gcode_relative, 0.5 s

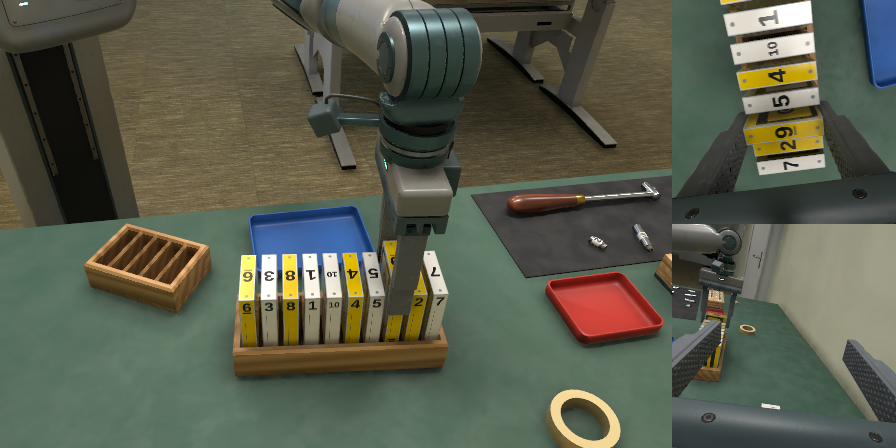R 540 -424 1097, 79 61 -7, 61 -78 13, 128. L 792 14 890, 0 0 -100, -75 66 0, 69. Camera 1038 -361 1327, -52 58 -63, 72 69 5

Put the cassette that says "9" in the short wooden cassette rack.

T2 G91 G1 X-9.5 Y-5.1 Z93.3 A0.0 B0.0 C-1.0 S59.0
